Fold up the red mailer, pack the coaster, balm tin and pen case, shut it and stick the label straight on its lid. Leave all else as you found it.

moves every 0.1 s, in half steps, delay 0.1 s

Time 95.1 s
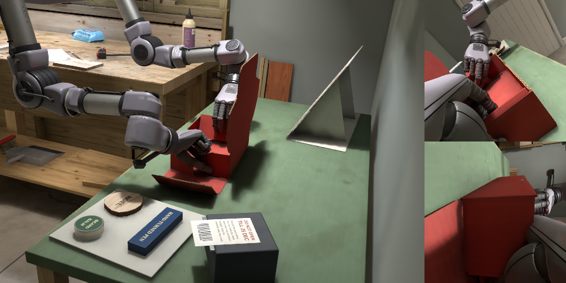C523 R503623499576565496516488598000t513538623i521550624m505550625r488543555l472540551e393579511 L512617558494597478531522592019t515467624i522432625m505433625r489459561l473462556e448572610

L497500503486498507500t500497499i500502499r500499498l500499498
L495496503486500507500t500498500i500501500m500499500
Lt501498500r500500501
Lt501499500i500501500r500501502l500500501
Li500501500r500501503l500501502
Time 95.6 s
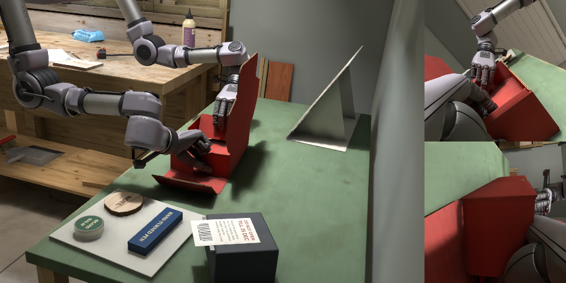C523 R503623499576565496516488598000t513538623i521551624m505550625r488543555l472540551e393579511 L512616558490595469529532590022t514469625i522432626m505431625r488458560l473461554e450572614

Ll500501503
Lr500501502
Lt500498499r500501502
L495504503l500500501
L493504502
L493504502r500500501l500500501
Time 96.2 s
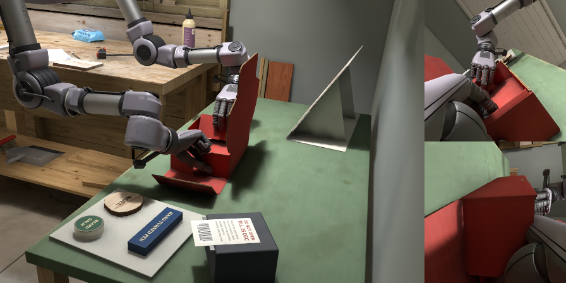C523 R503623499575565496516488598000t513538623i521550624m505550625r488543555l472540551e393579511 L512616558490595469529533590023t514469624i522431626m505431625r489460563l473462557e450572614

Lt501495499i500502499
Lt502493499i500503499m500502500r500499499l500500499
Lt502492498r500499498l500500498
Lt502484495i499507498m500506498r500500497l500500498
Lt504473489i499514496m500512495r500500497l500500498
Lt506463481i498520493m500518492r500500497l500500498
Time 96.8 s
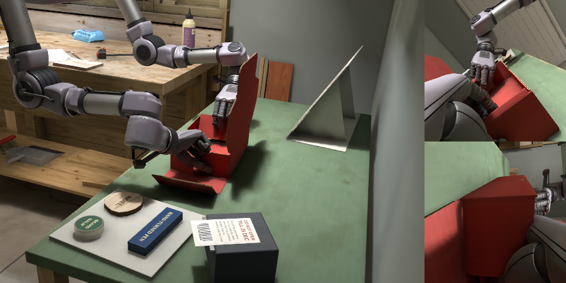C523 R503623499576565496516488598000t513538623i521550624m505550625r488543555l472540551e393579511 L512616558490595469529532590019t514467624i522433625m505433625r489459562l473462556e449572615

Lm500514494l500500498
Lt506465482m500513494r500499497l500499498
Ll500499498
Lm500513494l500499498
Lr500499498
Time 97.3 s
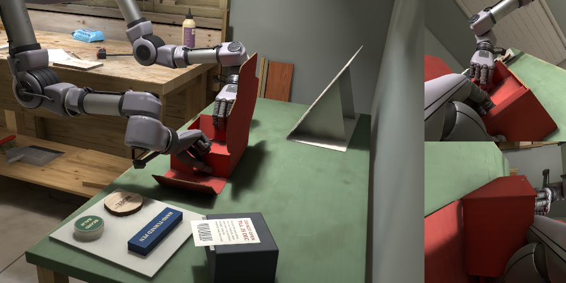C523 R503623499576565496516487598000t513538623i521551624m505550625r488543555l472540551e393579511 L512617559490595470529532590011t514463623i522437624m505437624r488457558l473461552e449572614

hold
L494504498l500499499
L492510498502500501500
L491514495504500499500
L491518495504500499500
L489522495509498498500
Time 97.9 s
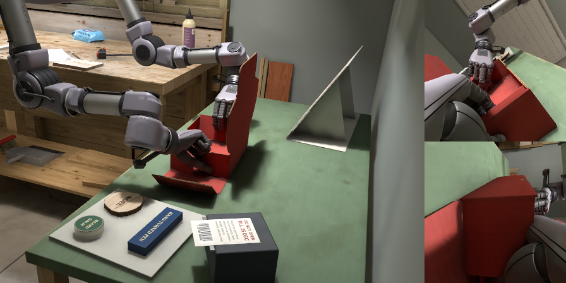C523 R503623499576565496516487598000t513538623i521551624m505550625r488543555l472540551e393579511 L512617559492596472530529591010t514462623i522437624m505438623r488456556l472460551e449572613

L488524493515498498500
L486528492519500499500
L486530490521500499500
L484532490519500499500
L484534490516498500500i499511496
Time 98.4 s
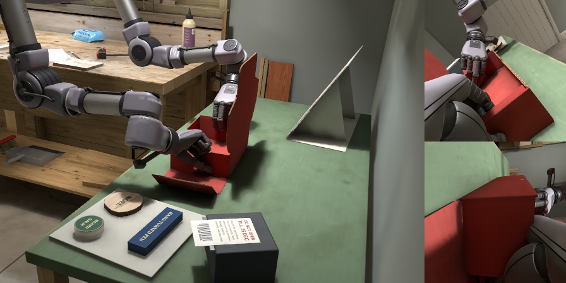C523 R503623500576565496516487598000t513538623i521551624m505550625r488543555l472540551e393579511 L512618559497599484531516594004t515461622i521442623m505442622r488456555l472460551e446572608

L484534490514498504500t505469483
L482536489514500504500
L482536489512500503500
L482536489
hold
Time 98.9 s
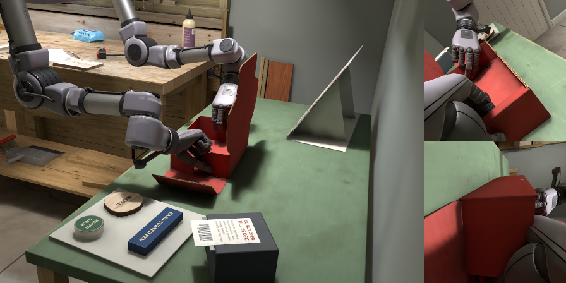C523 R503623500576565496516487598000t513539623i521551624m505550625r488543555l472540551e393579511 L512618559502600497531502595003t515460622i521442623m505442622r488457554l472460551e444571602

hold
hold
Lt504474488i499508497m500506498
Lt503477490i500506498m500504498
Lt503480492i500505499m500503499
Lt503482493i500504499m500502499
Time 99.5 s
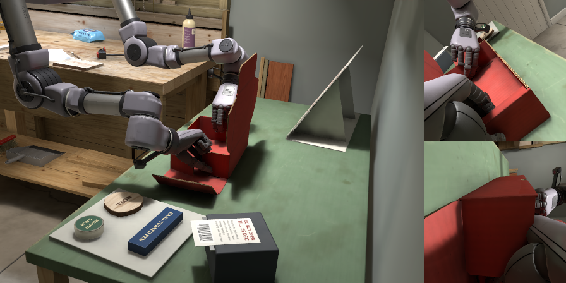C523 R503623500576565496516487598000t513539623i521551624m505550625r488543555l472540551e393579511 L512618559502600497531502595004t515461622i521442623m505442622r488457554l472460551e444571602

Lt503483494i500503499m500501500
Lt502483494i500502499
Lt502484494
Lm500499500
Rt505526488i499488494m500486492 Lt503480492i500503499m500502499r500500502
R490514499t501509497i500496499m500495498 L483530493t504469484i499509496m500507496
R490510499t500499500i500501500m500501500 L483530493502500507500t505467483i499510496m500508496
R490506497
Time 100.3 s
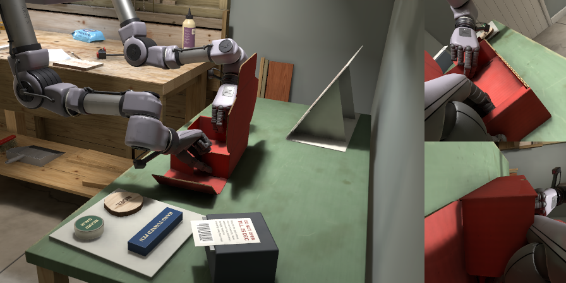C523 R503623500575566496516487598000t513538623i521552624m505550625r488543555l472540551e393579511 L512619558503600497531502595004t515462622i521443622m505443621r488457554l472460551e444571602

R490502497i500501499 Lt505467483
R490498497t500500499m500500499
R486490498t500498500i500503500m500502500
R478476498501500502500t501494500i501507501m500509500r500499503l500499502
R469462500504500509500t501491501i501509501m500513500r500497506l501498505
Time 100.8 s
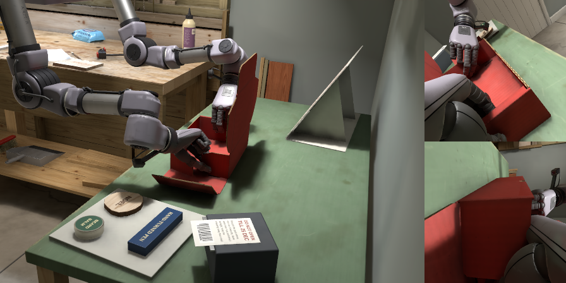C523 R502622500576565496516487598004t513535623i521554624m505553625r488543555l472540551e391579511 L512619558503600498531501595004t515462622i521443622m505443621r488457554l472460551e444571601

R463452498507500520500t501493501i501508501m500510500r500498508l501498506
R461446500511498530500t501497501l500499505
R462448496514500535500r500500504l500500504
R467454491514504535500t501501500
R477466484516510531500t500502500r500500502
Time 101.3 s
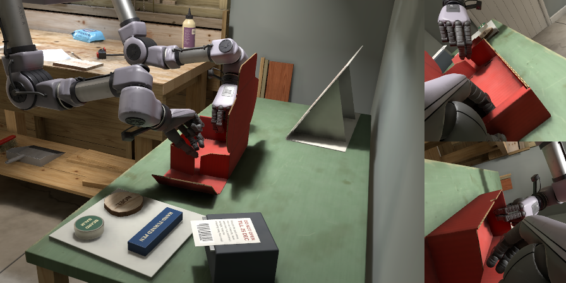C523 R493610501562579502519483597022t515527624i522564625m505565625r489540564l473538558e389579509 L512619558503600498531501595004t515462622i521443623m505443621r488457554l472460551e444571601

R485478477519516528500t500502500
R489486472522518527500
R491488471522520525500
R493490471520522524500 L487528501502500507500
R493492473520522524500
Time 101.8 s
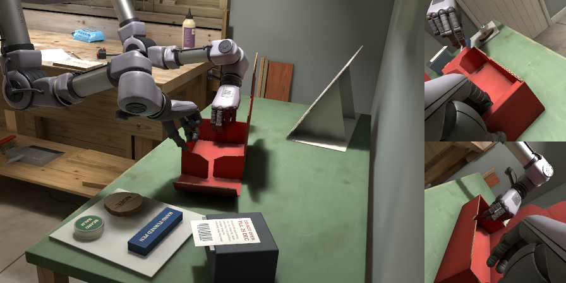C523 R489604494539592512540472587020t515529624i522564625m505565625r489540566l473538559e391577499 L511619557502600497531502595003t516459622i522440623m505442621r488457554l472460551e444571601

R493492471520520524500
R491492471520522524500
R491492473520522524500
R491494471520522524500
R492496467519522522500
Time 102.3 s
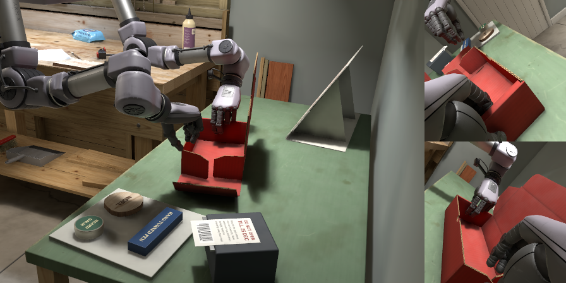C523 R487601488521595524563468571020t515529624i522564625m505565625r489540566l473538559e392573490 L511619557502600497531502595003t516459622i522440623m505442621r488457554l472460551e444571601

R491502464519524522500
R492510459516528519500
R492516452515532514500
R491520450513532514500
R491522448513534514500
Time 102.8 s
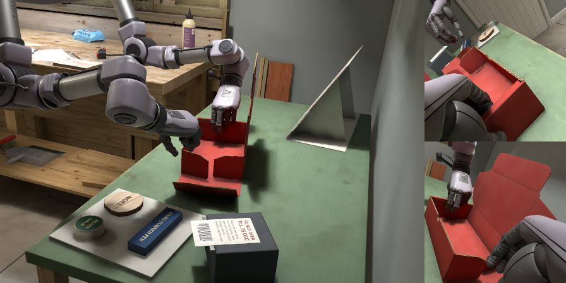C523 R486603477513593535584471547020t515529624i522564625m505565625r489540566l473538559e389570483 L511619557502600497531502595003t516459622i522440623m505442621r488457554l472460551e444571601

R491522448513534514500
R489522447513534514500
R492524452511532513500
R492528459511532513500
R492538475511534513500
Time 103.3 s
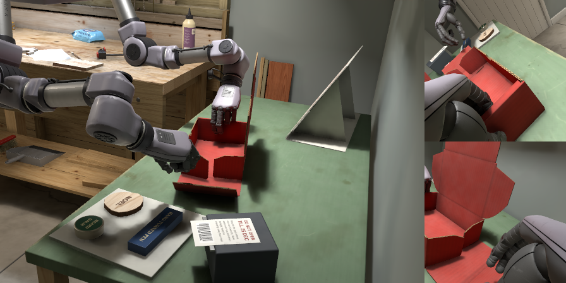C523 R485608464513590542597479515020t515529624i522564625m505565625r489540566l473538559e385569478 L511619557502600497531502595003t516459622i522440623m505442621r488457554l472460551e444571601

R490550489510534515500
R495558505510534515500
R497558512510532515500t500498500i500503500m500502500
R500550525507524512500t500494500i501507500m500506500
R505536536506518510500t500491500i501512500m500510500
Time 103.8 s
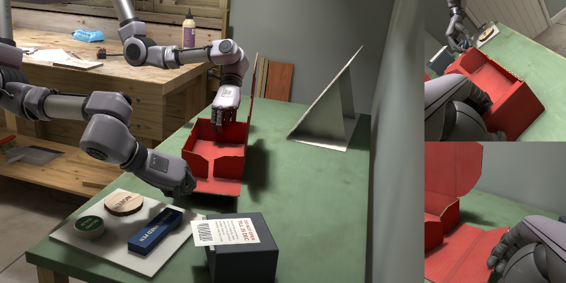C523 R484620462515587547598492484021t515528624i522564624m505564624r489540566l473538559e384572485 L511619557502600497531502595003t516459622i522440623m505442621r488457554l472460551e444571601

R510532556504510507500t500489500i502518501m500516501
R514530572t500489500i502525502m500523503
R514528578505498503500t500491500i502525502m500522503
R509524575t500495500i502520501m500516503 Lt504464481
R507518574506494500500i501513500m500508504 Lm500501500
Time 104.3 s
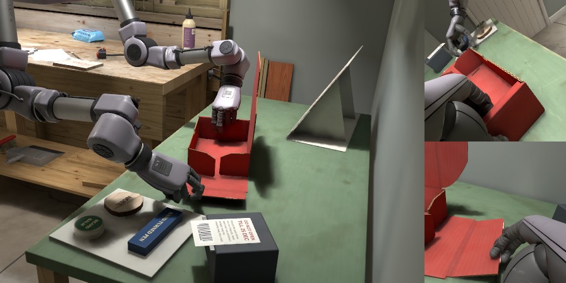C523 R487622467518588545596494474055t515514624i524582624m505586622r489540566l473538559e385575492 L512620560501600500530500595004t517467624i521447621m505449618r488457555l472460551e444571602

R502516569505496495500i500505501m500498503
R495508557505502489500i500499502m500490503
R497482536503510480500i499494502m500489501
R497468528505516472500i499489501m500490500
R498474532510518472500i499489500m500490499
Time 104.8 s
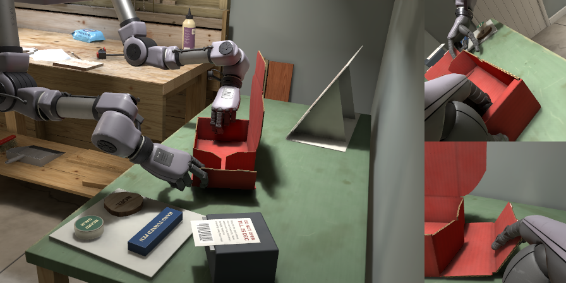C523 R489620480534582546592481466064t515512624i525591626m505590627r489540566l473538559e377580504 L511620558501600499531500595003t517465623i521444622m505448619r488456555l472460551e444571601

R502482540514518471500i499491499m500490499
R503488544514518471500i499494499m500489499
R507492545510516472500m500490499
R510492540505514474500i500498500m500491499
R510492532496506476500m500493499
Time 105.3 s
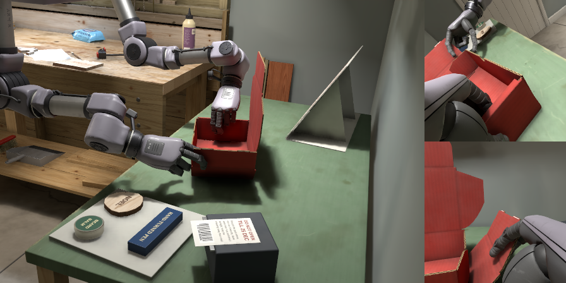C523 R492615489560567545578464449054t515512624i523580625m505583625r489540566l473538559e371582515 L511620558501600500531500595003t517465623i521444622m505448619r488456555l472460551e444571601

R506494524486498476500i500500501
R502494517477492477500m500498500
R497494512477490479500i500501500m500500501
R497496505485492488500i500501500m500502501
Rm500503501
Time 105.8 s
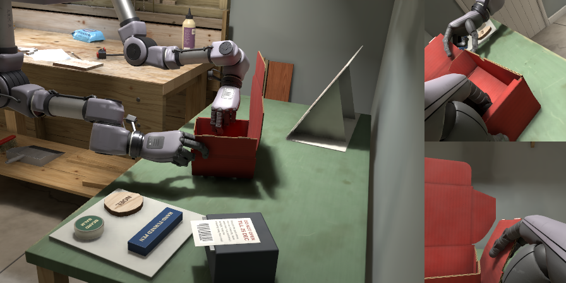C523 R494612494573558537569442456051t515512624i523580626m505576624r489540566l473538559e369582517 L511620558501600499531500595003t517465623i521444622m505448619r488456555l472460551e444571601

Ri500501500m500503501
Rm500504501
R496500499t500501500i500499500m500502501
R482500497m500502500
R466500495i500498500
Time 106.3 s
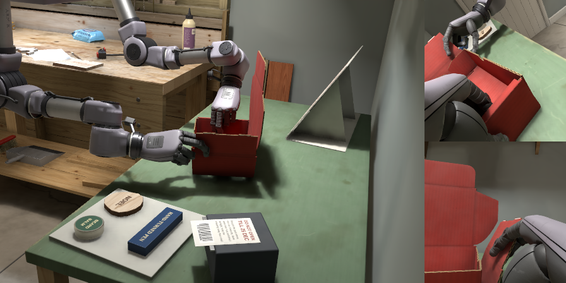C523 R494612494573558536568440459053t515512624i524582625m505579626r489540566l473538559e369581515 L511620558501600499531500595003t517464623i521444622m505448619r488456555l472460551e444571601

R458502495t500501500
R457502497
R458502495
R459498489t500502500i500498500 Lt502473488i500506497m500502499
R458492478t500505500i500495500m500495500 L492512500t501490497i500502499m500501500
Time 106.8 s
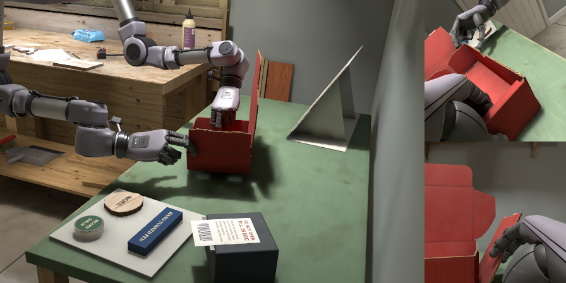C523 R484612493573558536568440459053t515513624i523580625m505582626r489540566l473538559e357580512 L511620558501600499531501595003t517464623i521444622m505447619r488457555l472460551e444571601

R456486470500498500500t500507500i499494500m500493500 L492506500t500501500i500500501m500501500
R466484464497494505500t500509500i499492500m500491500 L494500500i500500501m500499500
R479486463495488511500t500510500i499491500m500490500 L495496503t500500499i500499500
R493488463493482517500t500509500i500495500 L500490506t500499499m500498500
R502490461492478523500t500503500i499494500m500494500 L503484505t500500499i500498499m500498500
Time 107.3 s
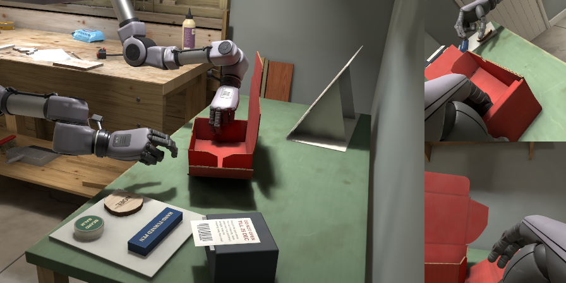C523 R475609485567563539574443465030t515525624i522569626m505570626r489540566l473538559e351575499 L510620558500600498531502595008t517467623i521442623m505446619r488457556l472460551e444571601

R506490460491478525500t500503500m500496500 L501472502t499506500i501493501m500493502r500501502l500501502
R506492460491478527500t501508498i500495499m500495498r500500499l500500499 L499462502t499511501i501486502m500488504r500501505l500501504
R506492462489478526500t500501500i500499500m500498500r500499500l500499500 L498452501t498508501m500489504r500501505l500501504
R506492462489476526500t500500501 L497446505498500501500i501494502m500492503r500501505l500501505
R506492462491476525500t499498501l500500501 L493450512493500504500m500496502r500501505l500501504
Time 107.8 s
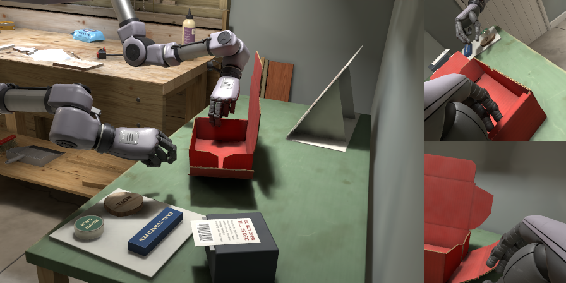C523 R476607475542579545591460486018t515531624i522564625m505564625r489540566l473537559e360572484 L510610559500600498531502595030t516476624i523428624m505433623r488458561l473461555e444571601

R506492462491478525500 L491462518484500506500i500502500r500501504l500501504
R505492464489478524500 L491474527475500508500i500502500m500499501r500501503
R507492467489478524500 L491482533470500511500
R505496481494486515500 L489484534468500512500m500499500
R502498494498496506500 L487486534468500510500
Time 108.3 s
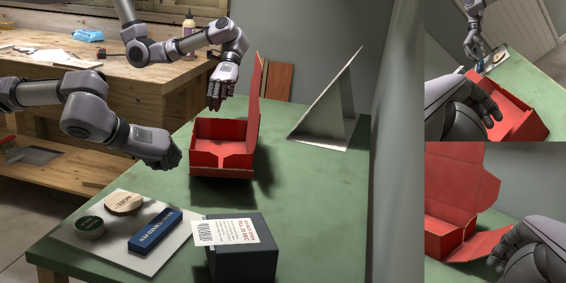C523 R476605465514589544598480508019t515530624i522564626m505564626r489540566l473537560e374568476 L507601564493598479530522593032t515477624i523429625m505430625r489460566l473462560e445575618

L490492522480500507500
hold
hold
hold
hold
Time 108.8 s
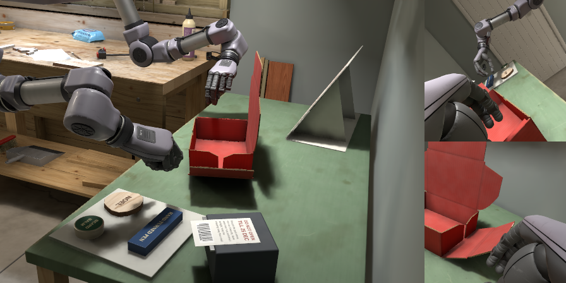C523 R476605465513589544598481508019t515530624i522564626m505564626r489540566l473537560e374568476 L505599567490594467529534589032t515477624i523430625m505430625r489460566l473462560e445575625

hold
L502500499
L504498499
L504498499
hold
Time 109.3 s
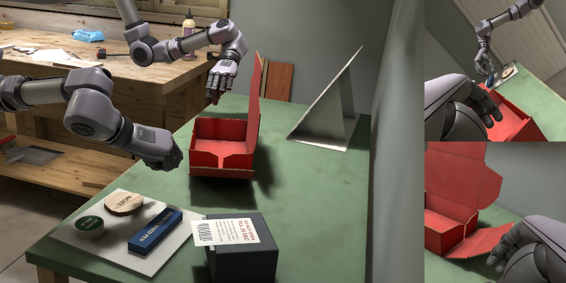C523 R476605465513589544598481508019t515530624i522564626m505564626r489540566l473537560e374568476 L506599567490594467529534589032t515477624i523430625m505430625r489460566l473462560e445575625

hold
hold
B502495505
B506484517
B511469532
B516457544
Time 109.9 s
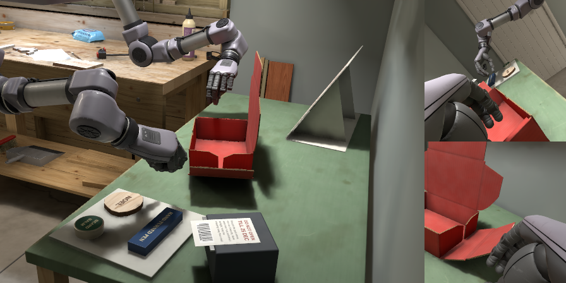C523 R481605463511589544597481513019t515530624i522564626m505564626r489540566l473537560e378568469 L506599567491594467525534591032t515477624i523430625m505430625r489460566l473462560e443575621

B520448553
B521445556
B520447555
B517454547
B514464537
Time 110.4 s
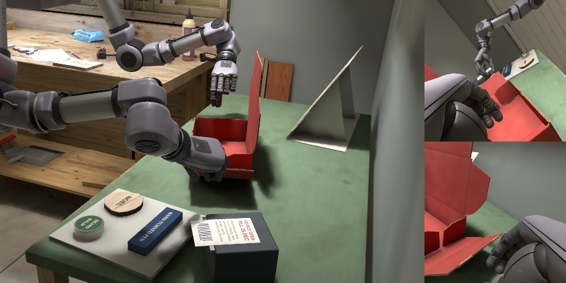C523 R504605455502589545593481532019t515530624i522564626m505564626r489540566l473537560e402568441 L508599561498594466507535594032t515477624i523430625m505429625r489460566l473462560e435575603

B509476525
hold
hold
hold
hold
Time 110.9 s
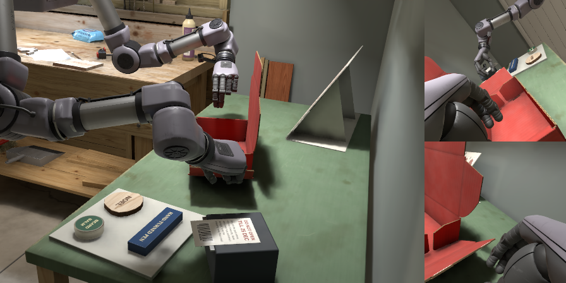C523 R509605454500589546592481536019t515530624i522564626m505564626r489540566l473537560e408568436 L509599561499594466503534594032t515477624i523430625m505429625r489460566l473462560e434575599

hold
hold
R501504502 L502506499t500501500
R505520514501506502500 L512534493504500499500t500499500i500501500m500501500
R506538524501512504500 L522562489510500501500t501492499i500504499m500504499r500500499l500500499
R503544521502516507500 L517570490515502500500t500498500i500503500m500503500r500500501l500501500
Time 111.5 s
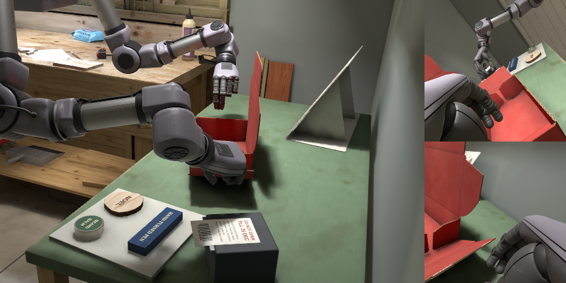C523 R509607455501589546592482534019t515530624i522564626m505564626r489540566l473537560e408569438 L510602560499594467503533594032t515477624i523430625m505430625r489460566l473462560e435575597

R501542511504518509500 L510560494515502498500t500497500i500504500m500504500r500500501l500501500
R499540504503520511500 L503538495513500499500t499498501m500504501l500500501
R497538505503522511500 L501518496510498501500i500504500m500504500l500499500
R497538505503522511500 L501508498508498500500t500497500i500504500m500505500
R497536505504520509500 L499508498506500500500t500495500i500504500m500505500r500500499
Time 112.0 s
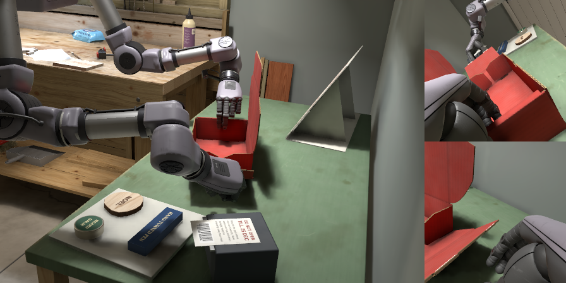C523 R510619459501587549598490515019t515530624i522564626m505564626r489540566l473537560e406575448 L513615559499598478503522598020t515471624i522436625m505437625r489460567l473462560e438574589

R499522502502512507500 L499508498507500498500i500504500m500505500
R500508500 L499508498506500500500t500501500i500504500m500505500
L499512498508500500500i500504500m500505500
L499514498508500500500i500504500m500505500
L497518497508500500500i500505500m500505500
